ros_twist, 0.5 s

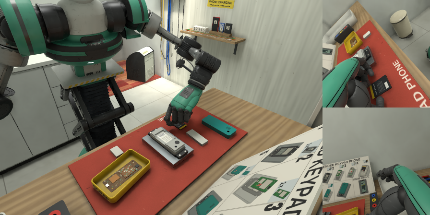R 406 -345 274, 51 66 -55, 86 -39 33, 96, tips 15 -12 123, 21 106 124, 4 106 125, -13 107 122, -28 104 102. L 492 117 19, 0 0 -100, -7 100 0, 31, tips 16 -15 108, 16 -79 108, 6 -43 74, -10 -40 66, -21 -39 60. Base. Camera 871 -253 425, -66 51 -55, 61 79 0

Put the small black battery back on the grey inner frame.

right_twist: {linear: {x: 0.000, y: 0.000, z: 0.000}, angular: {x: 0.00, y: 0.00, z: 0.00}}
right_gripper: {position: 0.096}
right_thumb: {thumb_x: 0.000, thumb_y: 0.000, thumb_z: 0.000}
right_index: {index_x: 0.000, index_y: 0.000, index_z: 0.000}
right_middle: {middle_x: 0.000, middle_y: 0.000, middle_z: 0.000}
right_ring: {ring_x: 0.000, ring_y: 0.000, ring_z: 0.000}
right_little: {little_x: 0.000, little_y: 0.000, little_z: 0.000}
left_twist: {linear: {x: -0.002, y: -0.001, z: -0.023}, angular: {x: 0.00, y: 0.00, z: 0.00}}
left_gripper: {position: 0.031}
left_thumb: {thumb_x: 0.000, thumb_y: 0.000, thumb_z: 0.000}
left_index: {index_x: 0.000, index_y: 0.000, index_z: 0.000}
left_middle: {middle_x: 0.000, middle_y: 0.000, middle_z: 0.000}
left_ring: {ring_x: 0.000, ring_y: 0.000, ring_z: 0.000}
left_little: {little_x: 0.000, little_y: 0.000, little_z: 0.000}
cmd_vel: {linear: {x: 0.000, y: 0.000}, angular: {z: 0.000}}
